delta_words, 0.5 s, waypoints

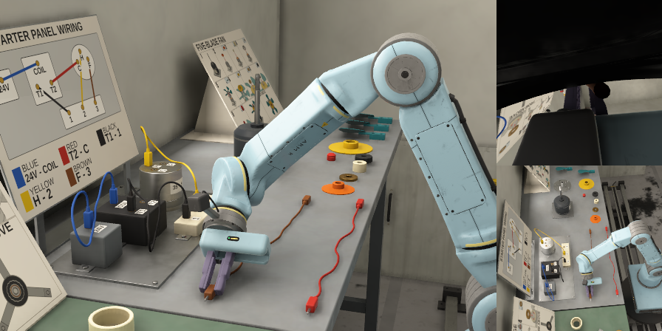R -57 466 921, -21 57 -79, 96 0 -26, 12. Base. Camera 481, 0 29 96, 100 0 0

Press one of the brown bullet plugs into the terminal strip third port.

R up 25 away 5 tipaway 0 close 12 B500501500
